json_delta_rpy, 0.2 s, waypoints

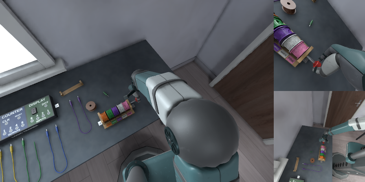R 55 511 56, 13 -41 -90, -18 89 -43, 11, tips 16 28 124, 15 63 126, 7 45 63. Base. Head 72 63. Camera -40 233 735, 14 43 -89, 95 -32 0

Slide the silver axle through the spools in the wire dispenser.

{"arm": {"position": {"x": -3.2, "y": -0.2, "z": 0.0}, "rotation": {"roll": -1.6, "pitch": 0.0, "yaw": 0.0}, "grip": 0.00, "thumb": {"thumb_x": 3.0, "thumb_y": 34.0, "thumb_z": -14.0}, "index": {"index_x": 6.9, "index_y": -35.7, "index_z": -17.6}, "middle": {"middle_x": 0.0, "middle_y": 0.0, "middle_z": -0.1}}, "head": {"pan": -0.1, "tilt": 0.0}}
